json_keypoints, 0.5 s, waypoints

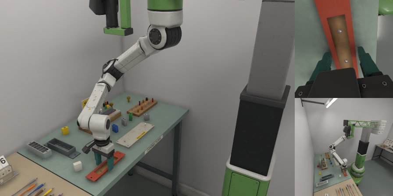R 501 245 826, 0 0 -100, -100 2 0, 63. Base. Camera -170 939 1614, 48 -77 -43, -85 -53 -1
{"arm": {"points": [500.9, 245.2, 945.6, 542.2, 244.6, 825.6, 459.2, 246.3, 825.7]}, "base": [0.0, 0.0, 0.000]}

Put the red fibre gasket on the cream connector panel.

{"arm": {"points": [501.1, 245.3, 946.4, 536.2, 244.8, 826.3, 465.6, 246.3, 826.5]}, "base": [0.1, 0.0, 0.000]}
